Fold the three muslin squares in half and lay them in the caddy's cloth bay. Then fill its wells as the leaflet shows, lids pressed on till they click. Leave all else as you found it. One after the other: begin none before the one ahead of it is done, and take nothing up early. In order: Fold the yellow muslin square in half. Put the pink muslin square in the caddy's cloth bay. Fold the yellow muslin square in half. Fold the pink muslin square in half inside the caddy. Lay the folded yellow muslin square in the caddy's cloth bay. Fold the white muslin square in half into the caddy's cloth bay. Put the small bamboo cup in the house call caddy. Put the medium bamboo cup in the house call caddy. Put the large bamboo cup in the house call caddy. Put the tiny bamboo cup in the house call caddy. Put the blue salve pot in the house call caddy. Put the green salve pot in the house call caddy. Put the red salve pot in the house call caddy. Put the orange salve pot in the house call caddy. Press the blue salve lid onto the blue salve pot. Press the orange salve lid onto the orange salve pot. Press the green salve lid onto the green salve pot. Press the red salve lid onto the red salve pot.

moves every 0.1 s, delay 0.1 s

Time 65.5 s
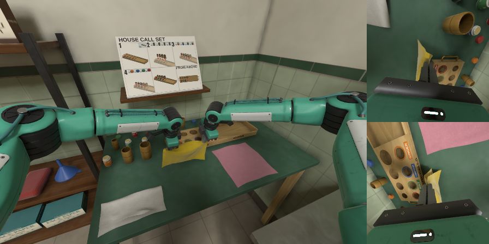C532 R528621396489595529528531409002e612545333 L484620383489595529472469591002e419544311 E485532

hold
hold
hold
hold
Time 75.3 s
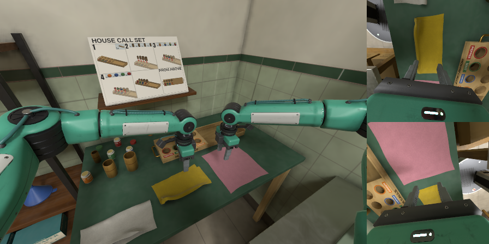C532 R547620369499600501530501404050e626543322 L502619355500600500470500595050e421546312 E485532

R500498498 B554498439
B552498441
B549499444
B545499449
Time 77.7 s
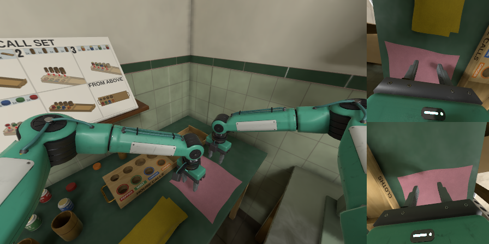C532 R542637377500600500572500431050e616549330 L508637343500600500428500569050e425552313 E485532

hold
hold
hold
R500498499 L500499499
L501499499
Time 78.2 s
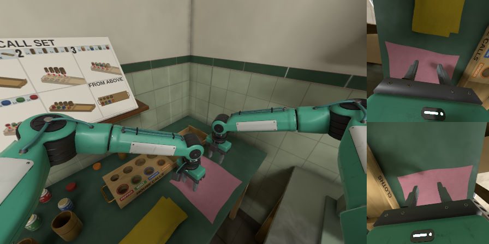C532 R542637377500600500572500431050e616549331 L508637343500600500428500569050e425552313 E485532

R500498498
hold
hold
hold
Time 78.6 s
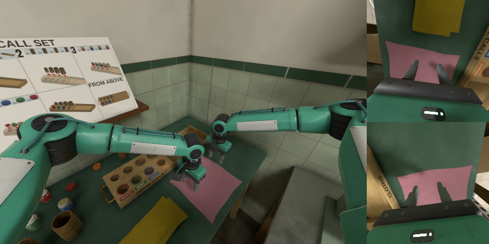C532 R542637377500600500572500431050e616549330 L508637343500600500428500569050e425552314 E485532

E506506
E518521
E530534
E529533
hold
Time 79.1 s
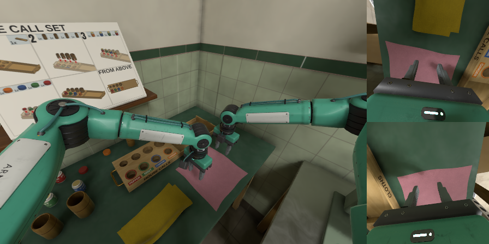C537 R553635374500600500567500426050e624547322 L517635343500600500433500575050e432550320 E489537

hold
hold
hold
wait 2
R500500499 L499501499
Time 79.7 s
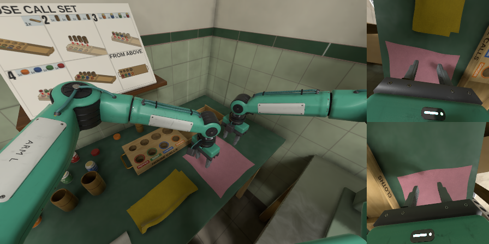C540 R560634372500600500563500422050e628546317 L522634342500600500437500578050e437549323 E492540

R500509498500501500500 L499509500500501500500
R501519498500502500500 L500519501
R501524497 L501524501500502500500
R502522498500501500500 L501523501e506515501
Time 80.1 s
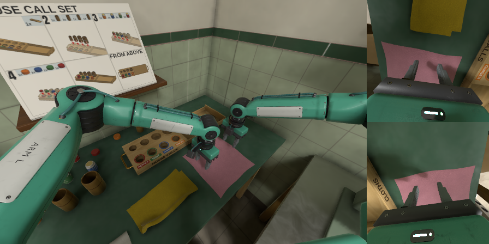C540 R561639372500600500562500421050e628548317 L523639343500600500438500578050e437552324 E492540

R501515498 L500515500e503509500
R500507498e496503504 L499507499e503506500
R499503498 L499504498e500504500
R498502500 L499503499e500503500
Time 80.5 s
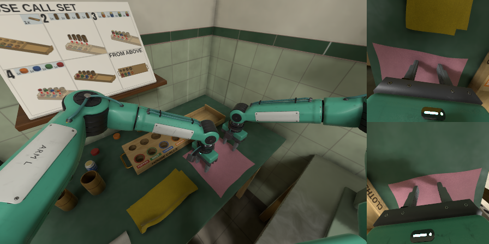C540 R561645371500600499561500421050e627552318 L523645343499600500439500579050e439556324 E492540

Le500505500
hold
hold
hold
R500500498 L499501499
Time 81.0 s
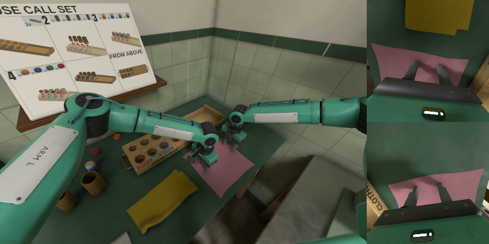C540 R561647372500600500561500421050e627552318 L523647343500600500439500579050e439557324 E492540

R500502498 L499502499
R499503498 L499503498
R499502498 L499503498
R499502498 L499503498
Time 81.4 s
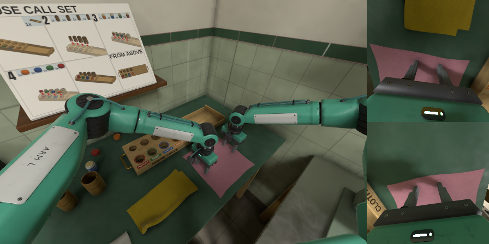C540 R561648371500600500561500421050e627552318 L523648343500600500439500579050e439558324 E492540

R499502498 L499502498
R499501498
R499501498
R499501498500501500500
hold
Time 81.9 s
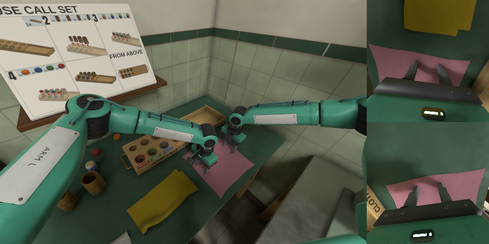C540 R561649371500600500561500421050e627552319 L523649343500600500439499579050e439558324 E492540

R499501498500500500500
hold
R499502498
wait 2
R499502498500500500490 L499502498499500500490
R499502498500500500490 L500502498499500500490
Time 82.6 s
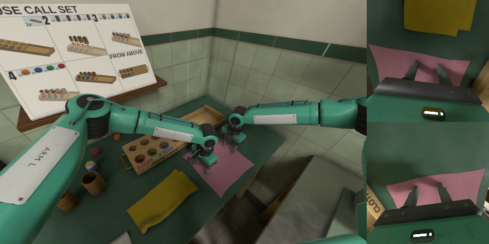C540 R561649371500600500561500421050e627552319 L523649343500600500439499579049e439558324 E492540

R499502498500500500490
hold
R499502499500500501492 L500502498500500499492
hold
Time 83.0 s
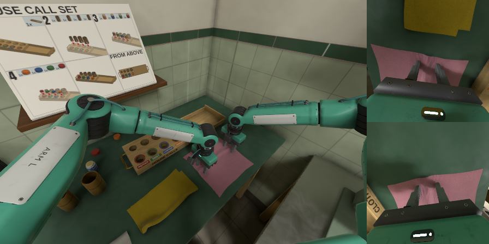C540 R561649371501600500561500421040e627552319 L523649343499600500439500579040e439558324 E492540

hold
R499502499
R499502499500500500490 L499501499499500500490
R499502499500500500490 L499501499499500500490
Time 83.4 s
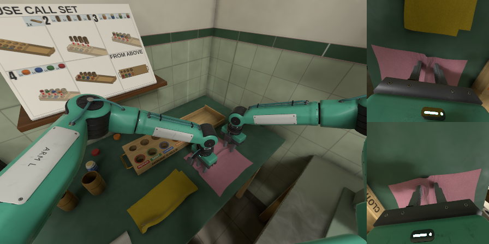C540 R561649371500600500561500421024e627553319 L523649343500600500439500579024e439558325 E492540

hold
hold
R499502499500500500493 L499501498500500500493
hold
hold
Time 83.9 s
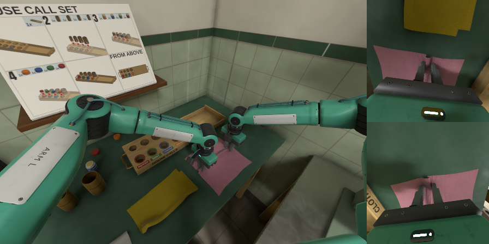C540 R561649371500600500561500421017e627552319 L523648343500600500439500579016e439558324 E492540

hold
R500502499500500501492 L500501498500500500492
hold
R500502499500500500500
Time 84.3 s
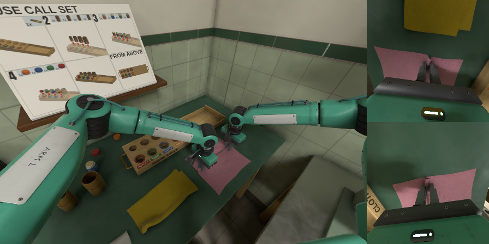C540 R561649371500600500561500421010e627553319 L523648343500600501439499579010e439558324 E492540

hold
R500502499500500500495 L499501499499500500495
R500502499500500500495 L499501499499500500495
hold
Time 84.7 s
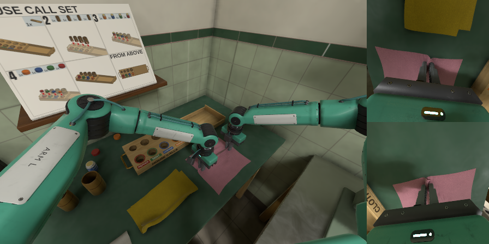C540 R561649371500600500561500421008e627553319 L523648343500600500439500579008e439559325 E492540

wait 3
R499497499 L499497499
R499492500 L498492500
R499488500 L498489500500501499500
R498487500 L498488499e499493500
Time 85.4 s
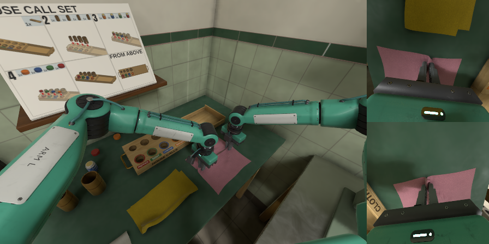C540 R561647371500600500561500421007e627552318 L523647343500600500439500579007e438558324 E492540

R498487500501501499500 L498487499
R498486501 L498487501
R498484504502500501500 L497486503502500501500
R497482506503500502500 L496483505503500503500
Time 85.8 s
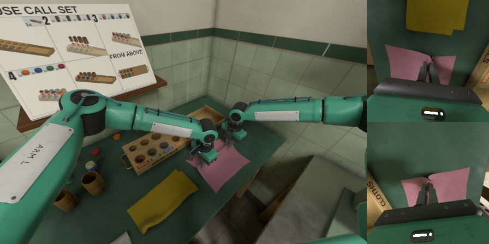C540 R560643372501600500560500420002e627550318 L522643344501600500440501580007e437555324 E492540

R497481507504500503500e502493497 L496480506504500503500
R497480507504500503500 L497480507504500503500
R497480506504500503500 L496481507504500503500
R497480507504500503500 L496481507504500503500e505485498
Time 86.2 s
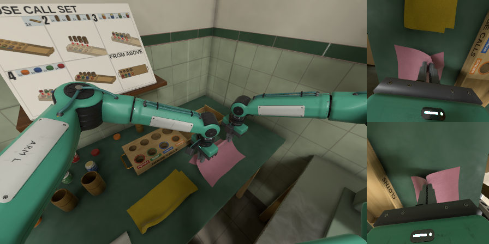C540 R559635375497600505560506420002e629547316 L521635346497600505440494579007e437549323 E492540

R497481507504500503500 L496481507504500503500e505485498
R497481507504500503500 L497481507504500503500e505487498
R496480509504500503500 L497481509504500503500e505489498
R496480511504500503500 L496481510504500503500e505490498
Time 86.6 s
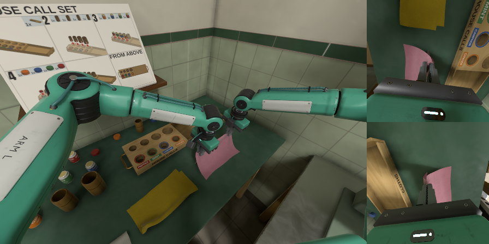C540 R558627378492599511560513421002e631545314 L520627350492599510440487579007e439542322 E492540

R496480512504499502500 L496480511504499503500e505490498
R497480512504499502500 L496481511504499503500e506490498
R497480512504499503500 L496480512504499503500e505489497
R497480512504500503500 L496480512504499503500e505490497
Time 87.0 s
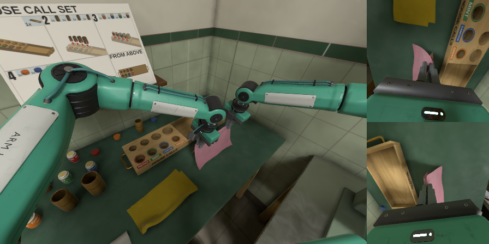C540 R557619383488598516560520423002e631543313 L519619355488598516440480577007e440537321 E492540

R496480511504499503500 L496480511504500503500e505490497
R496480511504499503500 L496480511504500503500e505490497
R496480512504499503500 L496480512504499503500e505491497
R497481512504500502500 L497482511503499503500e505492497
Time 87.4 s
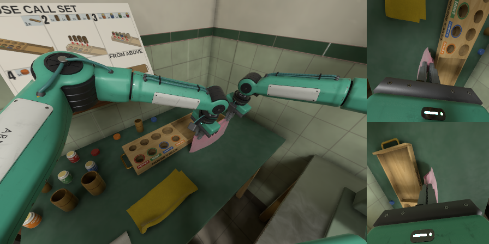C540 R556611388483596521560527424002e631542313 L517611360483596521440473576007e442532320 E492540

R497487507 L497488506502500502500
hold
hold
hold
